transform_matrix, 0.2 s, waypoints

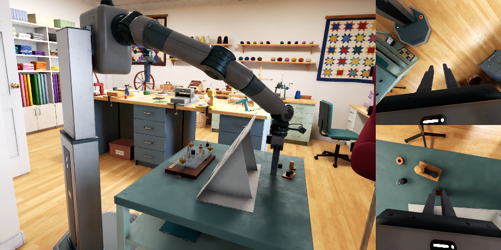R 459 -755 24, 0 0 -100, -90 -44 0, 18. L 440 278 339, 0 0 -100, 21 98 0, 31. Base. Camera -433 -1224 442, 63 74 -24, 77 -64 4
right matrix: 0.443 -0.897 -0.001 0.459 -0.897 -0.443 -0.004 -0.755 0.003 0.002 -1.000 0.024; gripper: 0.018
left matrix: -0.978 0.209 -0.001 0.440 0.208 0.978 0.004 0.278 0.002 0.004 -1.000 0.339; gripper: 0.031
base: 0.000 0.000 0.000

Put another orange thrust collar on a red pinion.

right matrix: 0.439 -0.898 -0.001 0.456 -0.898 -0.439 -0.002 -0.750 0.001 0.002 -1.000 0.072; gripper: 0.000
left matrix: -0.978 0.208 -0.001 0.440 0.208 0.978 0.003 0.278 0.001 0.003 -1.000 0.339
